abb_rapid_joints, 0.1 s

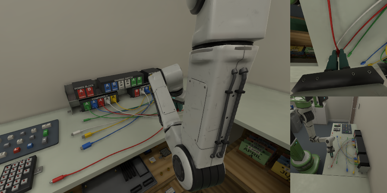R joints 34 -14 -18 129 -24 -98 45, 593 -201 53, 15 -40 -91, 93 36 0, 11. Torso joints 550. Base. Camera 167 245 419, 78 -44 -45, -51 -86 -3
MoveAbsJ [33.9,-14.3,-17.6,128.6,-24.0,-97.8,44.6], vmax, fine, tool0;
g_MoveTo 10.8;
Set_torso [550.0];
Set_base [0.0,0.0,0.0];

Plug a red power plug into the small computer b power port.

MoveAbsJ [32.2,-12.7,-17.6,128.2,-20.7,-96.7,38.0], vmax, fine, tool0;
g_MoveTo 0.0;
